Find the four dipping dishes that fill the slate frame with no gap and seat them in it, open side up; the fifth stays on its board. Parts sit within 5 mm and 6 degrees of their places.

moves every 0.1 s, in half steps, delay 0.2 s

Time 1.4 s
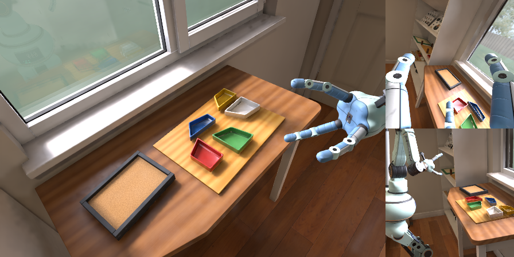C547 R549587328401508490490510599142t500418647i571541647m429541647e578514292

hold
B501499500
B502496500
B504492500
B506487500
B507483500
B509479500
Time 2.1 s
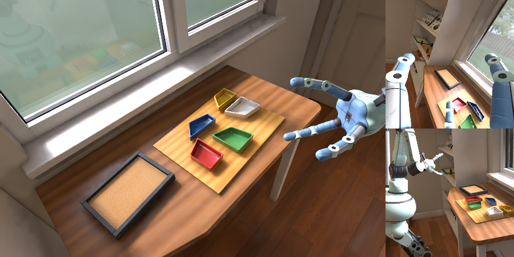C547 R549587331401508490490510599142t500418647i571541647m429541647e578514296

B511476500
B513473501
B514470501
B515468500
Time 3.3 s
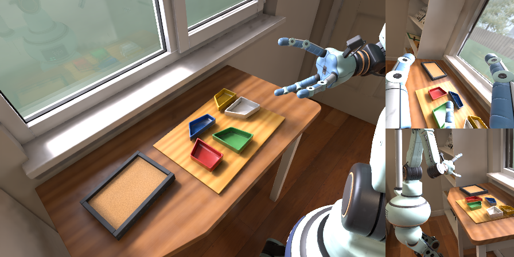C547 R554587375401508489490510599142t500418647i571541647m429541647e583514341

B515467500
B515469500
B514471500
B512474501
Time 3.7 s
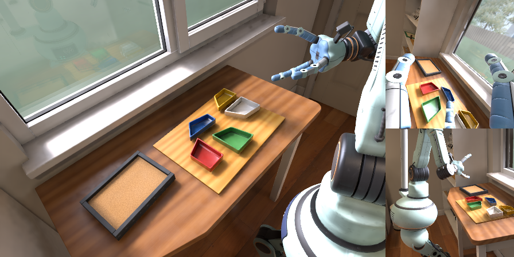C547 R556587392401508489490510599142t500418647i571541647m429541647e585514357

B510477501
B509480500
B507484500
B505489500
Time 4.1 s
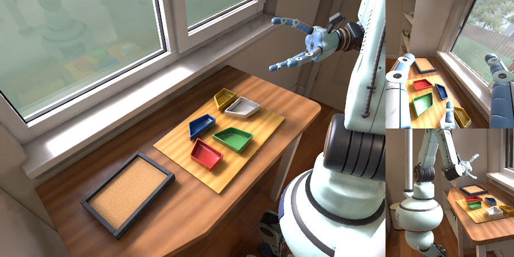C547 R557587404401508489490511599142t500418647i571541647m429541647e587514369

B503493500
B502497500
hold
hold
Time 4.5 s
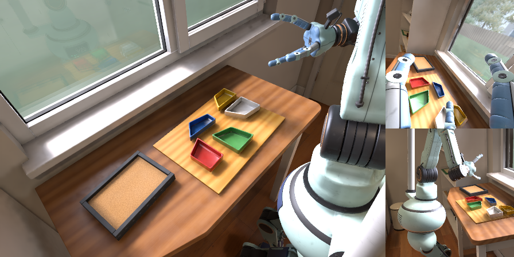C547 R558587409401508489490510599142t500418647i571541647m429541647e587514373

hold
hold
hold
hold
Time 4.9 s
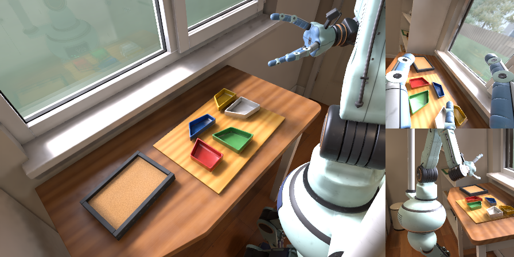C547 R558587409401508489490510599142t500418647i571541647m429541647e587514373

R496504500504502492500t500503500i497498500m503498500
R488508502508504482500t500512500i490494500m510494500
R476516502514504468500i490494500m510494500
R466524504522506454500t500510499i491495499m509495499
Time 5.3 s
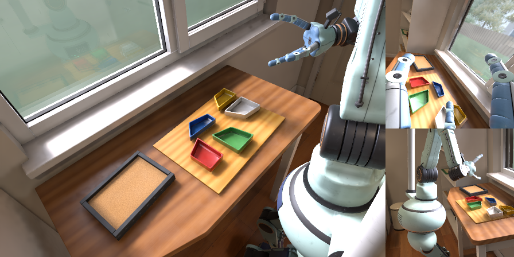C547 R557588409401514491492508599138t500423647i567538647m433538647e585513370

R452536506526504444500t500507499i491495499m509495499
R438548508528500438500t500506500i490495500m510495500
R426560512526494442500t500505500i489494500m511494500
R420568512522490450500t500506500i489494500m511494500
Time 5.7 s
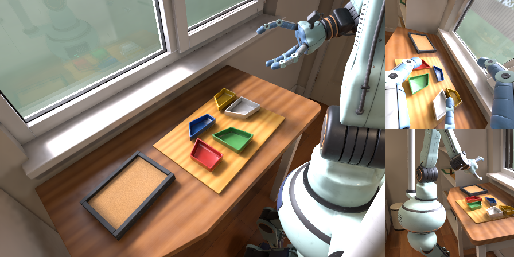C547 R549595411412547497494495600113t500434646i556532646m444532646e573507353

R416576516514486460500t500507500i490494500m510494500
R416576516504484472500t500508500i490494500m510494500
R414578516496484480500t500509500i490494500m510494500
R414580516492484486500t500509500i490494500m510494500
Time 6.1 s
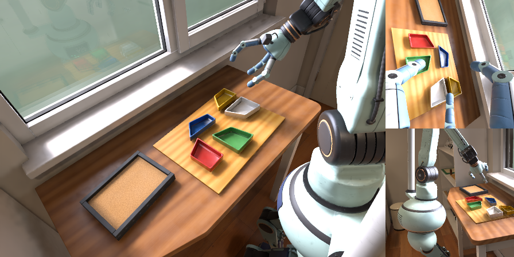C547 R532611414433574498481486597089t500442646i543525647m457525647e567508353

R416580516488482492500t500509500i490494500m510494500
R416580516482482496500t500512500i490494500m510494500
R414582518478484498500t500512500i490494500m510494500
R416582518478484500500t500512500i490494500m510494500
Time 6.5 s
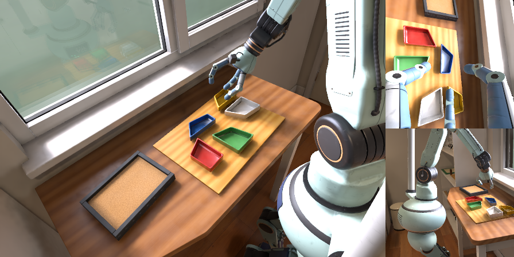C547 R514629417442580484467495594064t500453646i532518647m468518647e558517373

R424574514478486504500t500512500i489494500m511494500
R436562512480488504500t500512500i495497500m505497500
R456544508486490504500t500512500i495497500m505497500
R474528504t500509500i499499500m501499500
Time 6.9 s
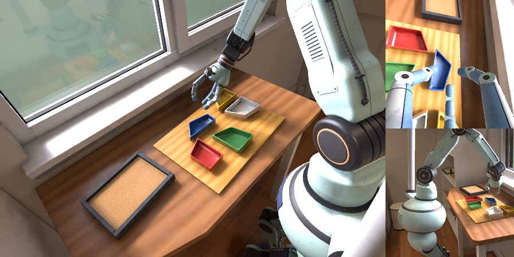C547 R497645421445575464456510589035t500468647i520511647m480511647e547533391

R490514502498498502500t500506497i488493495m512493495
R498506500t500504500i498499500m502499500
R500504500t500507498i491495496m509495496
Rt500514494i485491490m515491490
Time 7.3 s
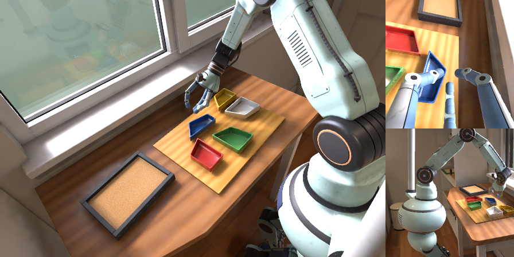C547 R492650422445573458452514587017t500480645i513507645m487507645e544538394

Rt500501500i499500500m501500500
Rt500495503i509505504m491505504
hold
hold
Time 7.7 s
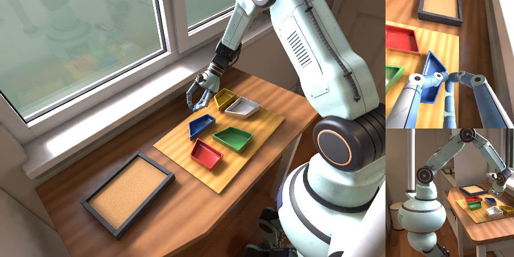C547 R492650421445573459453514587004t500487643i508504642m492504642e544539395

R506508500500502500500
R512520498
R510532498
R504540500
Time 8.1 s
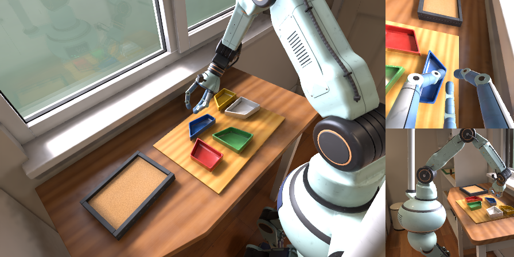C547 R493652421445573459453514587021t500481647i516509646m484509646e544539395

R500544500500502498500
R500542500
R500530500500500500500
R500520500
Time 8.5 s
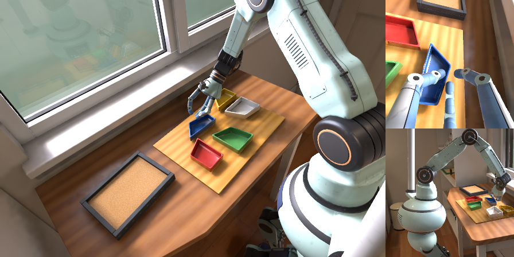C547 R493660421445573459454514588021t500481647i516509646m484509646e543545399

R500510500
hold
hold
hold
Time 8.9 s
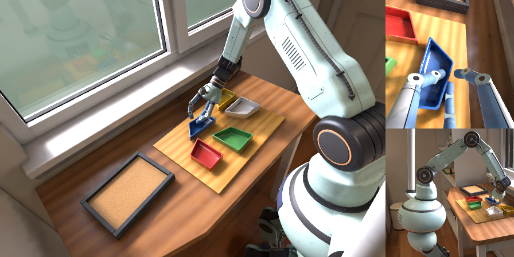C547 R493664421445573459454514587021t500481647i516509646m484509646e542547401

Rt500505500i497498501m503498501
hold
Rt500505500i496498500m504498500
Rt500505500i495497500m505497500
Rt500505500i495497500m505497500
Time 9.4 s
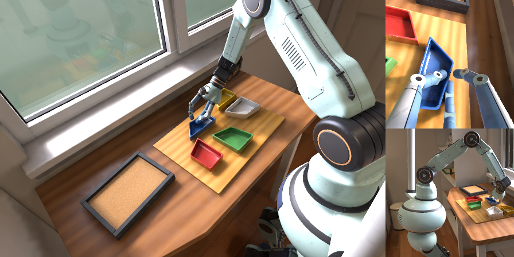C547 R493664421445573459454514588014t500486647i514507647m486508647e542547400

Rt500500499i495497500m505497500
Rt500499499i494497499m506496499
Ri494497499m507496498
Rt500506497i493496496m508495495
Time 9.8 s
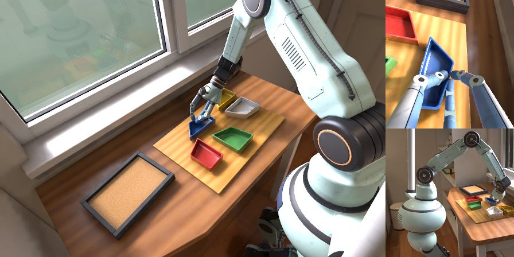C547 R494664421445573459454514588006t500486647i508504647m491506648e542547400

Rt500518491i481489485m520488484
Rt500528483i470483472m530482471
Rt500529480i468482467m532481467
R500484500i468482469m532481469
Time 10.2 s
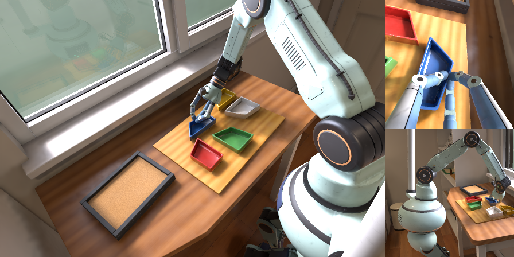C547 R493664421445573459454514588000t500489646i505503645m495504645e542547400

R500458500
R498442498t500527481
R496442492m531480469
R486454478
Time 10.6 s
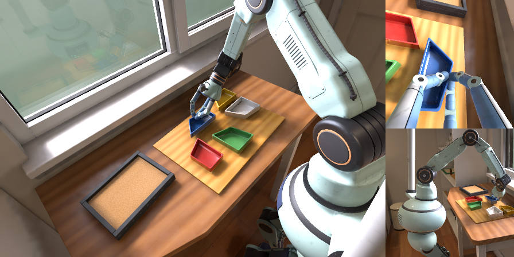C547 R493657421445573459454514588000t500490645i505503645m495505645e544542397

R472466458498498500500
R456478436498496500500
R440488412500494500500
R432498398500494500500
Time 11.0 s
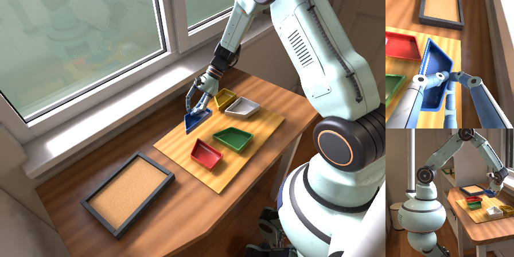C547 R487649412445573458453514587000t500490645i505503645m495505645e542535389

R430502394500494500500
R428506392498494500500
R430508392498494500500
R430512392500494500500
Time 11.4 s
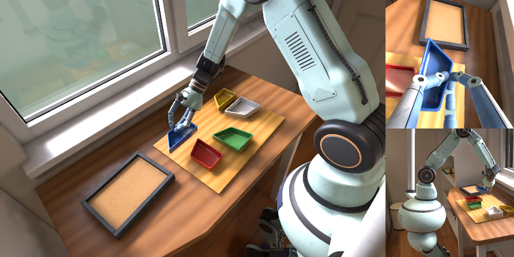C547 R472649389448573456449514585000t500490645i505503645m495505645e533531379

R428514394500494502500
R432514400498494500500
R440512410498494500500
R454510432
